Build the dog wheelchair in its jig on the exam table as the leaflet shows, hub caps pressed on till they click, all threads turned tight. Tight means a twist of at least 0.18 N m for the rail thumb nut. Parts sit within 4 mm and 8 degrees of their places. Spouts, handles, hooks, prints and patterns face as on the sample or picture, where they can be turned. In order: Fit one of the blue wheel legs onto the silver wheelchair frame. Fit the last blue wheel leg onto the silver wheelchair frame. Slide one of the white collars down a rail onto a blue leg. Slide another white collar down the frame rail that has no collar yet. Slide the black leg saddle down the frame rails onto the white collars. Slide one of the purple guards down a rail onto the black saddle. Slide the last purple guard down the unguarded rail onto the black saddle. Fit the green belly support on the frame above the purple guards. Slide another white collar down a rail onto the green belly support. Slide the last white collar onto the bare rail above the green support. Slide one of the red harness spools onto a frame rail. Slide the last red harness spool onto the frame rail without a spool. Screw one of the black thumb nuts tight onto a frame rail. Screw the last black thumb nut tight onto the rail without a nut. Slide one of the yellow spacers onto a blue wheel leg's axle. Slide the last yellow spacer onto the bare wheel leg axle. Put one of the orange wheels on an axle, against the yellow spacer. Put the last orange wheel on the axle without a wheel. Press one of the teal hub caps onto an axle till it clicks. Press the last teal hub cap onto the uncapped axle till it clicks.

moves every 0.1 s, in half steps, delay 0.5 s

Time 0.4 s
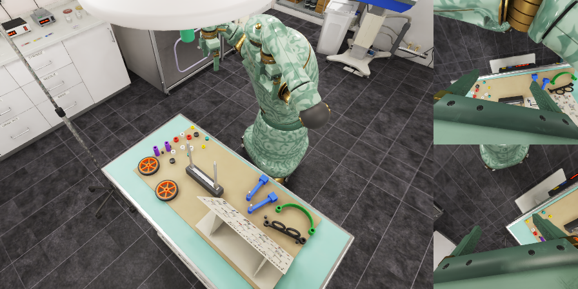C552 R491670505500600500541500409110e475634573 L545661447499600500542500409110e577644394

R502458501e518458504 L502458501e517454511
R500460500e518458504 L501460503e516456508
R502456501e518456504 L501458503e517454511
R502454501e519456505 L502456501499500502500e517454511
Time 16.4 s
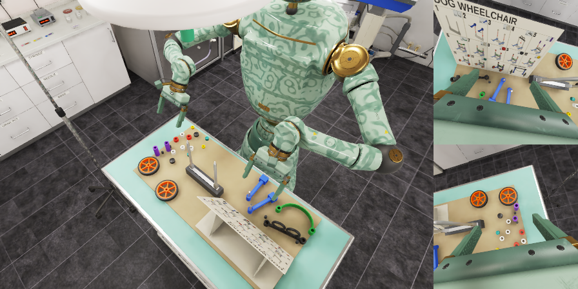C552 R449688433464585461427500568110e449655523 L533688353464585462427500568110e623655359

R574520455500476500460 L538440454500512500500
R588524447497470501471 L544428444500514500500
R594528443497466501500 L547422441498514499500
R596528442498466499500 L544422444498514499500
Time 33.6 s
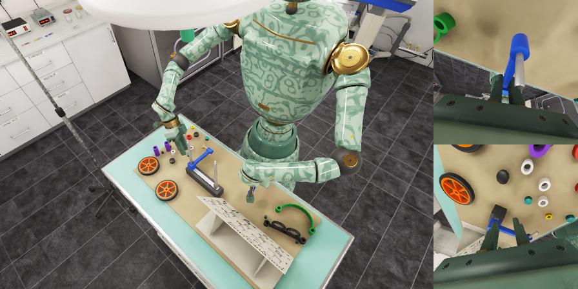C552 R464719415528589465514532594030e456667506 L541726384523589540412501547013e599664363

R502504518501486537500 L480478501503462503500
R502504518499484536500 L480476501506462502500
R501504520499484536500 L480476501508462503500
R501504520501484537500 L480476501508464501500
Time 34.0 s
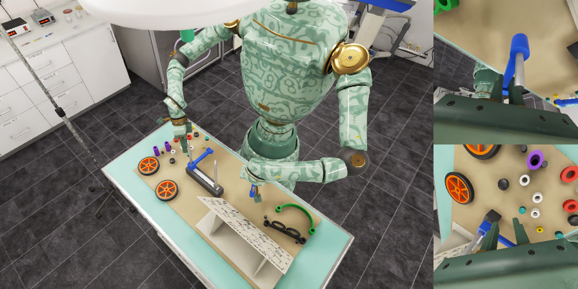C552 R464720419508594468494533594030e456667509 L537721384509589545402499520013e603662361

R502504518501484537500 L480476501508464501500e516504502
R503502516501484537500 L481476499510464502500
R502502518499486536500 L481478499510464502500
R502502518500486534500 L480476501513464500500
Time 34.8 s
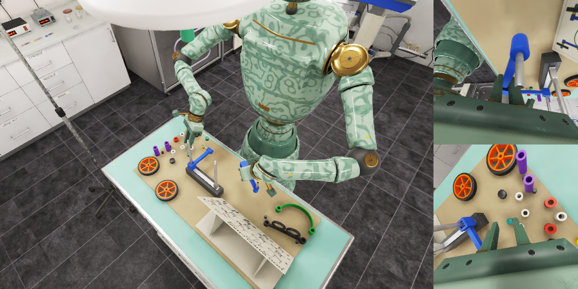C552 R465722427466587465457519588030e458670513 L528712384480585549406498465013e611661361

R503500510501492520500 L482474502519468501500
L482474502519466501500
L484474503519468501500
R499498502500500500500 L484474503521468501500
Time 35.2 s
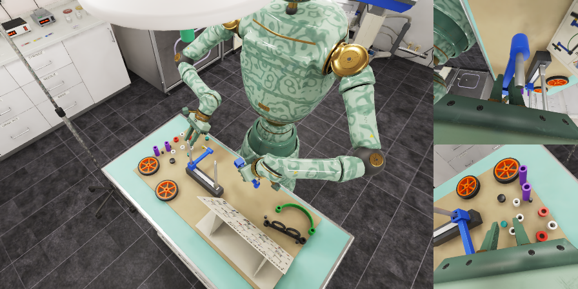C552 R465722430449576460444506583030e460673516 L524707385466580550419502441013e614661361

L482474502521468501500
L484474503523470500500
L484474503523470500500
L485474505525470503500
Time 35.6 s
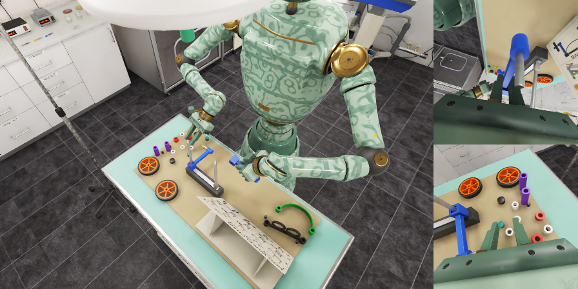C552 R466722431442570458440499580030e461674517 L520702385453573550436511424013e617661361

L485474505525472503500
L486474503527474502500
L486474503527474502500
L486476503527474502500
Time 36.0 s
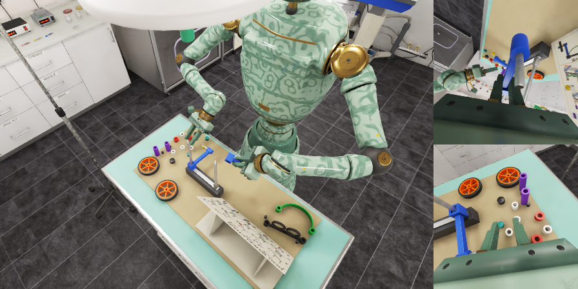C552 R466722432442570458440499580030e461674517 L516697385442565549455525414013e620661362

L489474502527474502500
L489474502529476502500
L489476502531476503500
L487476501531476503500
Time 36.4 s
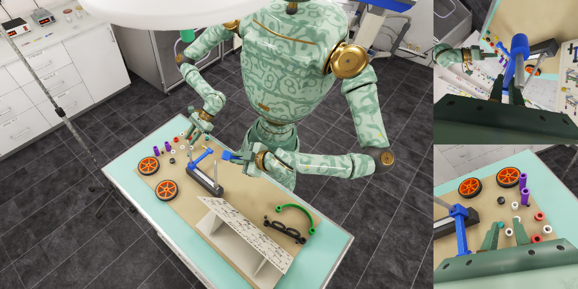C552 R466722432442570458440499580030e461674517 L512691386431555547473541413013e623662363

L489476502531478503500
L489478500532480505500
L489478500532480505500
L489480500532480505500
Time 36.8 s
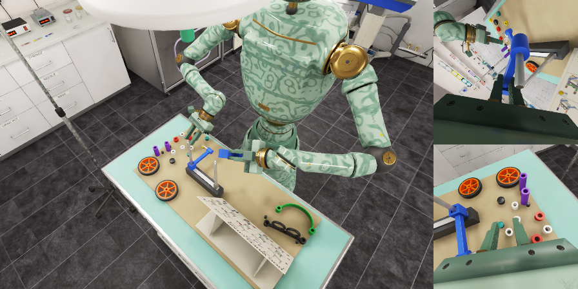C552 R466722432442570458440499580030e461674517 L510686387422545543489558419013e625663364

L490478498532482505500
L491480497535484504500
L489482494535484504500
L489484494534484506500
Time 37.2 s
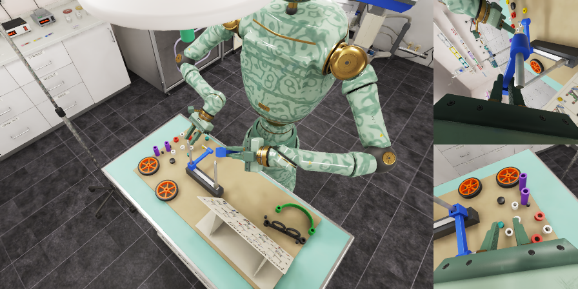C552 R466722432442570458440499580030e461674517 L507682387414533539499575434013e626665365

L491484495531486507500
L495490496519492505500
hold
L500498500502500501500
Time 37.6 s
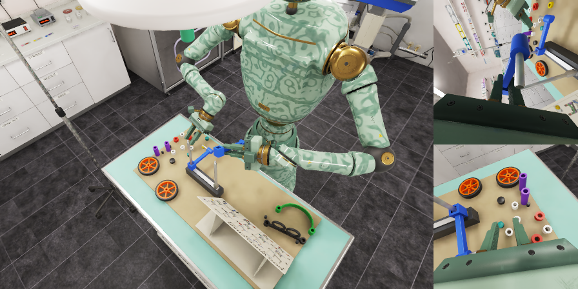C552 R466722432442570458440499580030e461674517 L505677386408522534504589455013e627667367

hold
hold
L497494497514494503500
L494490493528490506500
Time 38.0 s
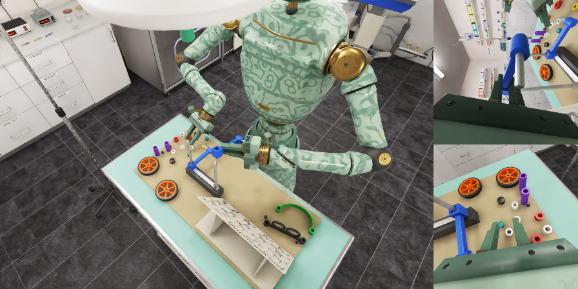C552 R466722432442570458440499580030e461674517 L503675385405512529504596472013e627670370

L493490491530490507500
L493492491526492505500
L496502494519494505500
L497512497514496503500
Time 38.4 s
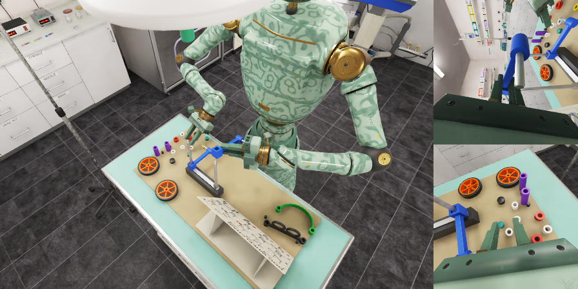C552 R466722432442570458440499580030e461674517 L503675385405511529504596474013e627670370

L499512497
L500506500
hold
hold
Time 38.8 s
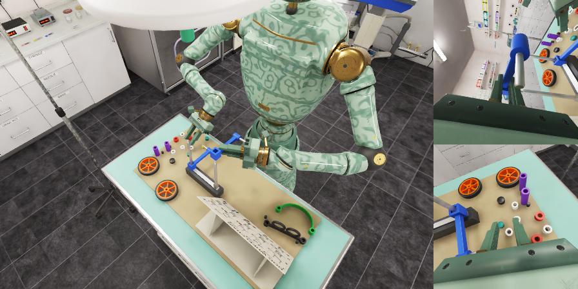C552 R466722432442570458440499580030e461674517 L501673383403502524501600494013e627674373

hold
L501516498
L501532496
L501538498
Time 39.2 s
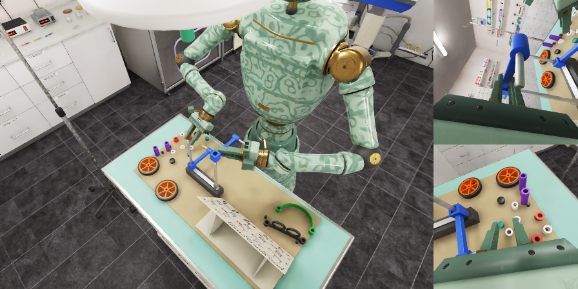C552 R466722432442570458440499580030e461674517 L501675383403500523500600498013e626678377

L500534500
L500522500
hold
hold
hold
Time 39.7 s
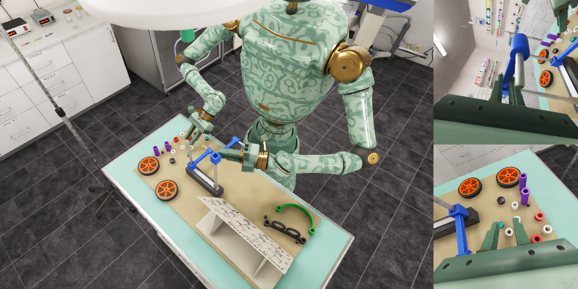C552 R466722432442570458440499580030e461674517 L501679382403500523500600498013e626681380

L499524502
L500554500
L500582500
L498598499
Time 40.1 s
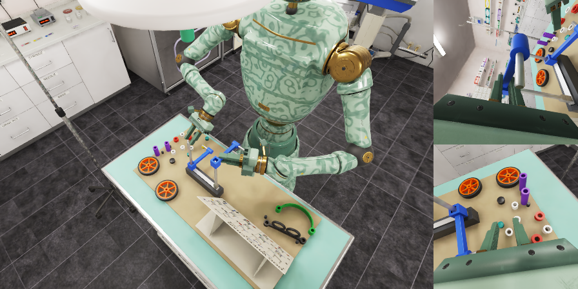C552 R466722432442570458440499580030e461674517 L501684382403500523500600498013e625684384

L498600499
L500594500
L500580500
L500566500
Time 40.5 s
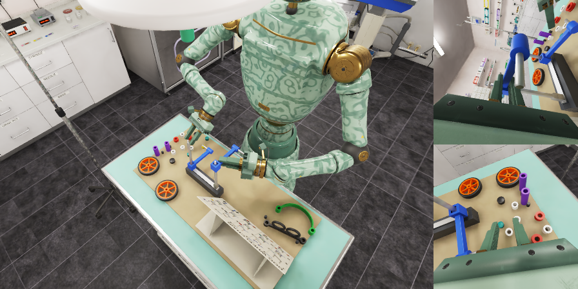C552 R466722432442570458440499580030e461674517 L501691382403500523500600498013e624687388

L501552498
L500542500
L500524500
L500508500
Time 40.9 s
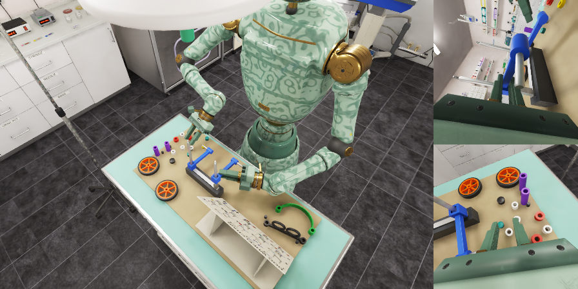C552 R466722432442570458440499580030e461674517 L501712382403500524500600498013e617695401

hold
hold
L500498500500500500511
hold
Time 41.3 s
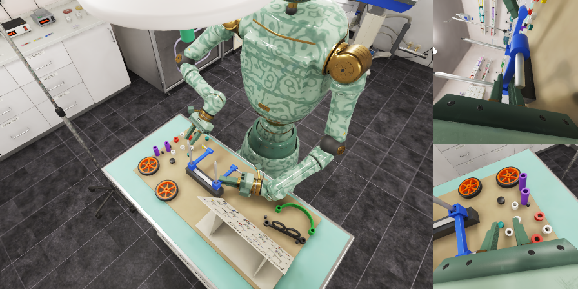C552 R466722432442570458440499580030e461674517 L501723382403500524500600499013e612696405

hold
hold
hold
L502500501
hold
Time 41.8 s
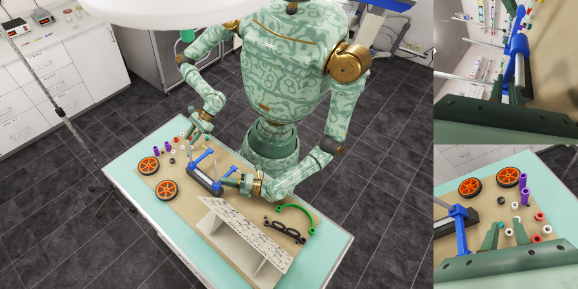C552 R466722432442570458440499580030e461674517 L501723382403500523500600498019e611697405

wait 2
R483502500 L520500492498500493500e526492482
R465506502 L538500484495502485500
R458506504 L551500476488508481500
R459508506 L552496474482514480500
R471514504 L543494475479518482500
R482520502 L534494478478520485506
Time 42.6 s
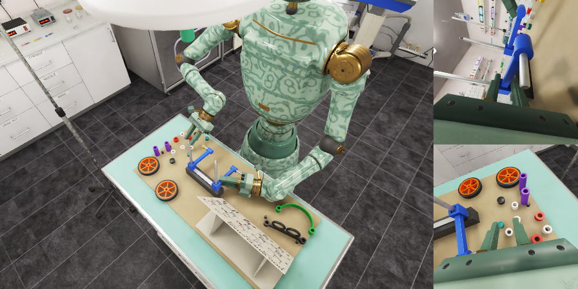C552 R465722432442570458440499580030e461674517 L501723382403501523500600498024e611697405

R493524502 L528494481479524488500
R497522501 L528494481479524488500
R502514501 L528496483477524487500
R502508501 L528494483476524489500
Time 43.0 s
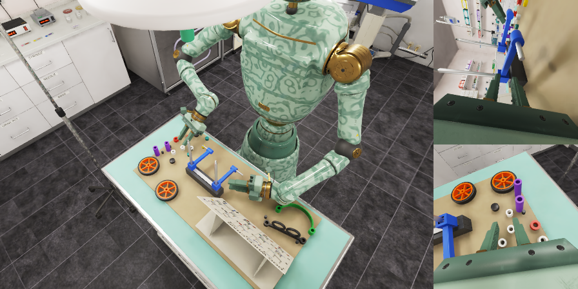C552 R457724432442570458440499580030e458670519 L511723377406517529514598488024e622692396

L526494482478522490500
L524494481478522490500
R500498500 L520496486484518492500
L514496490489512494500
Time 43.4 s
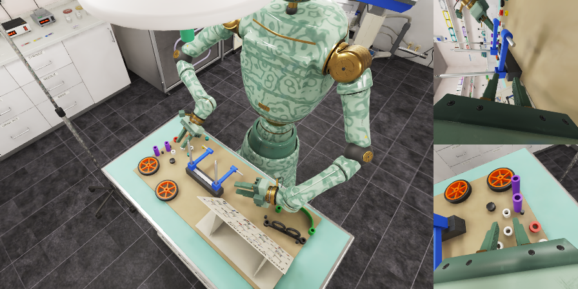C552 R455729433442570458440498580030e458670519 L518722373414531540520593469030e625685385

L508498496495506496500
hold
hold
hold
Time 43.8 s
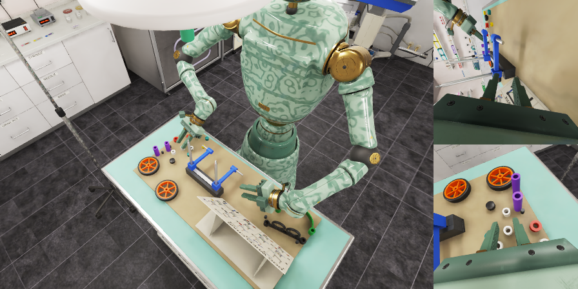C552 R455730433442570458440499580030e459671519 L523721368424545547520585451030e626679378

R500512500
R500526500
R502532501
R502526501
R501516503
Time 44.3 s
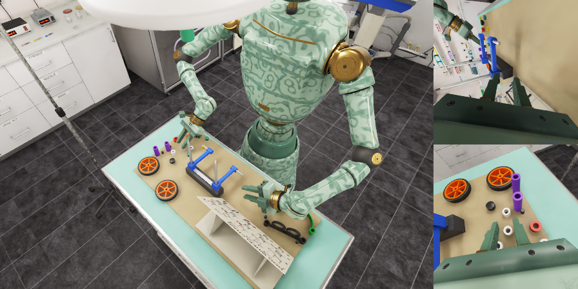C552 R455729433442570458440499580030e459670519 L525721368427548548520583448030e626677376

R500508500
hold
hold
R502498501500500500469
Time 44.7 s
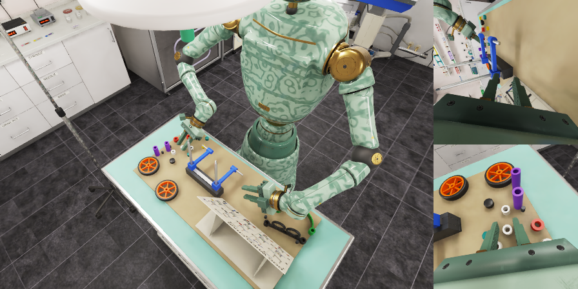C552 R455734432442570458440499580030e460672518 L525721367427548548520583448030e626677376

hold
hold
hold
hold
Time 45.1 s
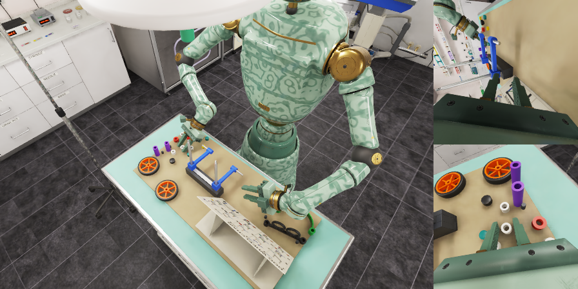C552 R455736432442570458440499580030e460673518 L525721368427548548520583448030e626677376

hold
R500476500e491488501 L507498494492506497500
R503454497e487484501 L515496488486514493500
R514446486499498502500 L524494481480520490500
R525446473 L529494479477524487500
R540440455497496501500 L532494476475524487500
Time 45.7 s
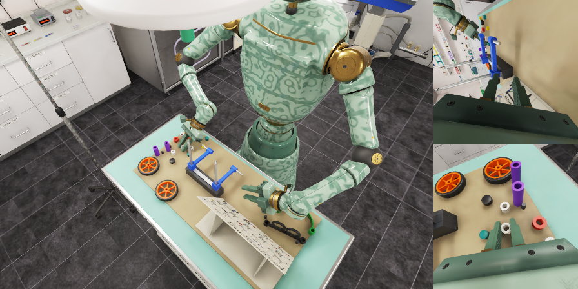C552 R455736432442570458440499580019e460673518 L525721368427548548520583448030e626677376

R552436440497494501500 L532494476475526487500
R556432429499494504500 L533494474475526487500
R555432426499494502500 L533492474475526487500
R554430428497494501500 L533492474475526487500
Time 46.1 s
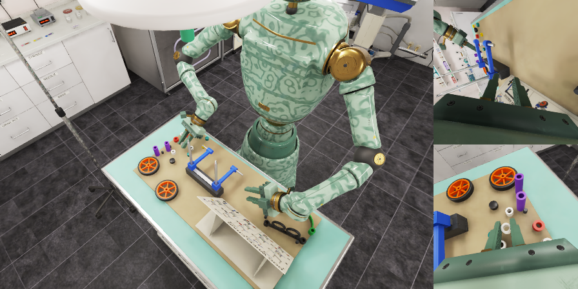C552 R457727430442569457439498579019e459671518 L528720364435557550518576437030e625674373

R552430430497494501500 L531492473475526487500
R551426431499494502500 L531492473473526486500
R552424434500494500500e533496416 L532492471473526486500
R551420438500494500500 L534492472475526487500
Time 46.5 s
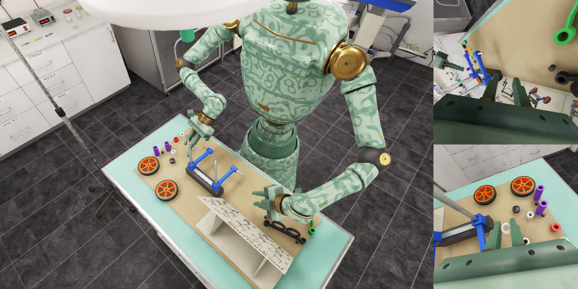C552 R468714417443568454436498577019e462674507 L535719359451572549511561422030e624668367

R551420438500492500500 L534490472475528487500
R550424435500492500500 L532490471473526486500
R547428432500494500500 L530490471473526486500
R543442431501494498500 L530490471475526487500
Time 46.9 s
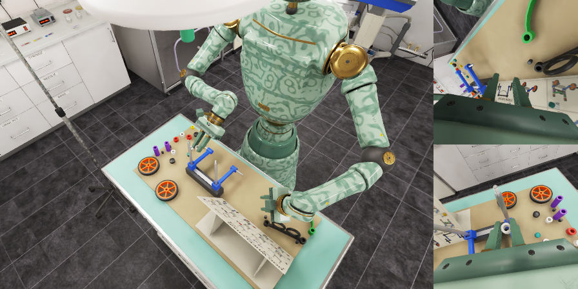C552 R479699402445568451433498574019e468677489 L542718353467585542500545410030e623663364

R535458434 L532490471475526487500
R523482449498496499500 L530490471473526486500
R514502467 L531490469473526486500
R506510485498498499500 L530488471475526487500
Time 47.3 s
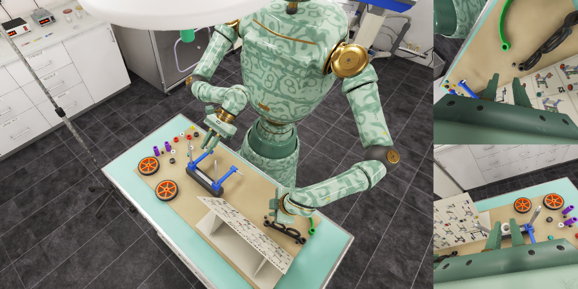C552 R489682388447568449429498571019e477674472 L549716346483594530485528405030e623658361

R501508496 L527488472477524487500
L524490477481520489500
L516492485488514493500
L509496493492506497500
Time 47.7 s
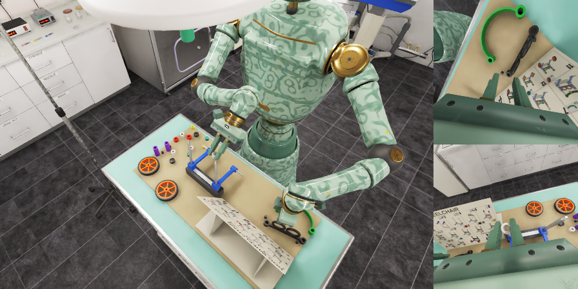C552 R496675375449568448427498569019e484667458 L555714339497599513469512406030e624655359

hold
hold
hold
hold
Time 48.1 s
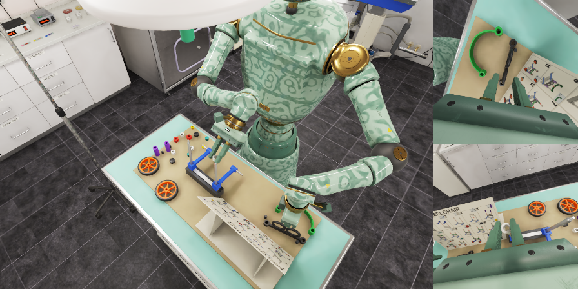C552 R496677374450568447427499568019e484666457 L561711333507600498454501411030e625653359

R502518501
R502536501
R499546502
R499550502
R500564500
R500576500 L500498500
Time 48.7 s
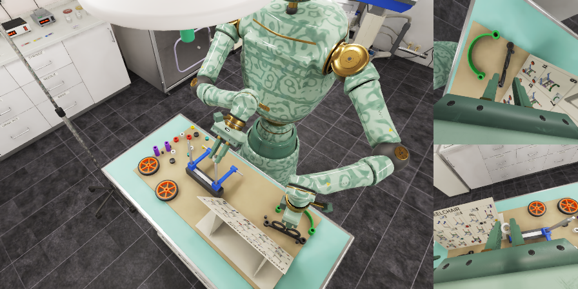C552 R496677374450568447427499568019e484666457 L561711333507600496453499412030e626653359

R498588499
R500592500
R500580500
R500564500
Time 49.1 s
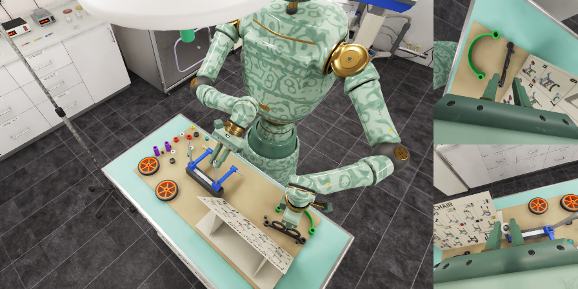C552 R496686374449568447427499568019e483668460 L561711333507600496453499412030e626653359

R499548502
R501536503
R500520500
R502506501
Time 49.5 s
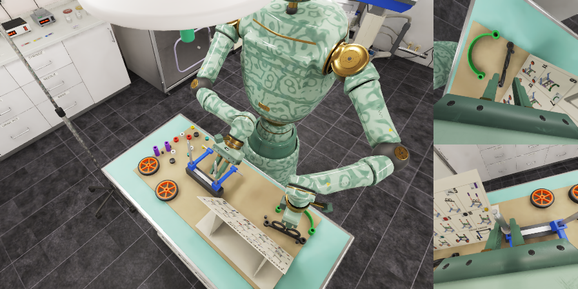C552 R496704374449568447427498568019e483671463 L561711333507600496453499412030e626653359

hold
hold
R500498500500500500512
hold
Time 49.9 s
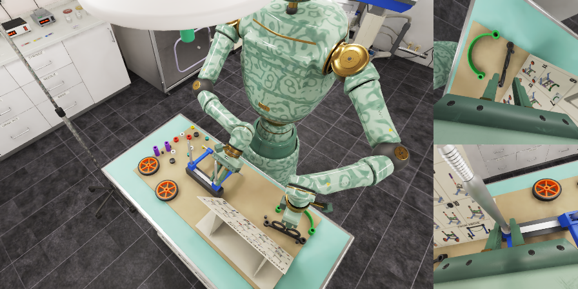C552 R495716374449568447427499568019e484673464 L561711333507600496453499412030e626653359

hold
hold
hold
hold
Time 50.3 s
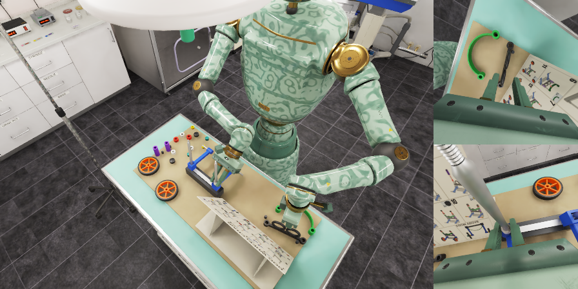C552 R496717374450568447427499568019e484673464 L561711333507600496453499412030e626653359

R512492515
R521484529e496508511
R520482539
R509486546
R488492555
R466496564
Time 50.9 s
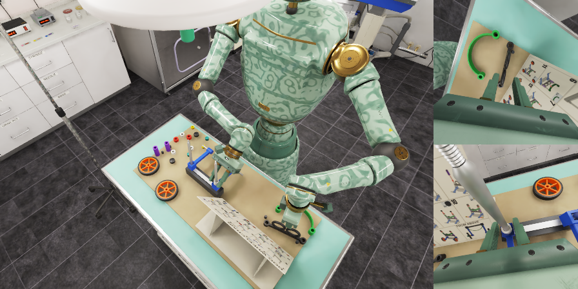C552 R496716374450568447427499568031e484673464 L561711333507600496453499412030e626653359

R451500576
R442500583498500499500
R438504586
R437510583
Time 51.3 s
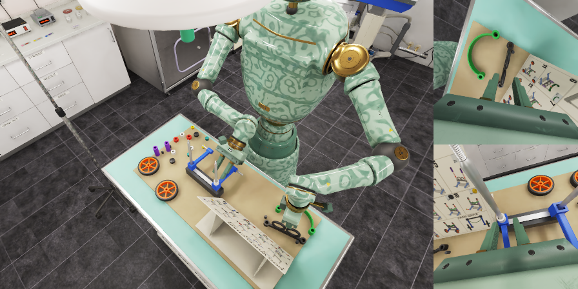C552 R499713383450568447427499568031e483676468 L561711333507600496453499412030e626653359

R437516583502502501500
R439522584e452472584
R442530583
R444534577503500499500
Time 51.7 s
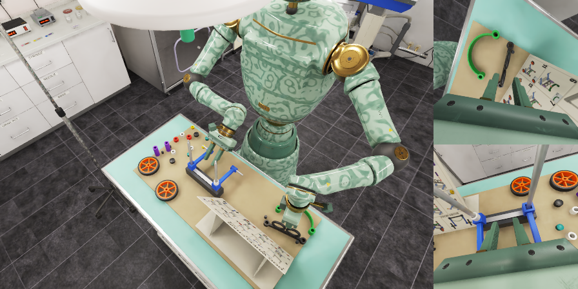C552 R488713399451568446426500568031e472677483 L561711333507600496453499412030e626653359

R454536566
R463534553
R477538532502500501500
R489540517
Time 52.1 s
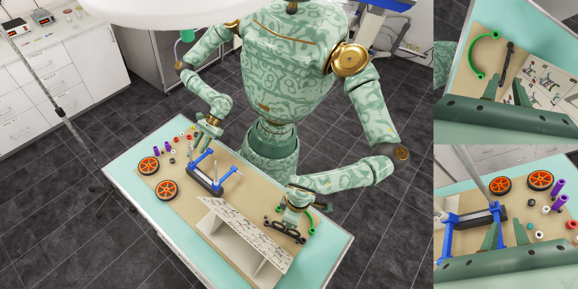C552 R476717417450569447427500568031e461673502 L561711333507600496453500412030e626653359

R497528508
R499512502
hold
hold
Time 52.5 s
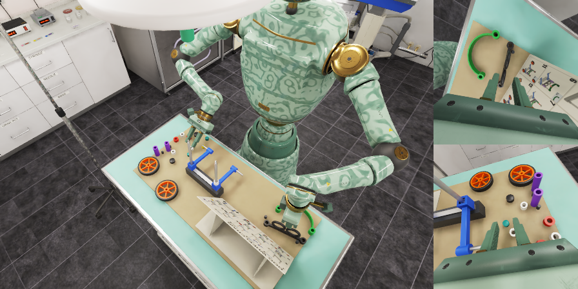C552 R466724430451569448427499568031e456668517 L561711333507600496453499412030e626653359

hold
R502512501
R502524501
R500528500
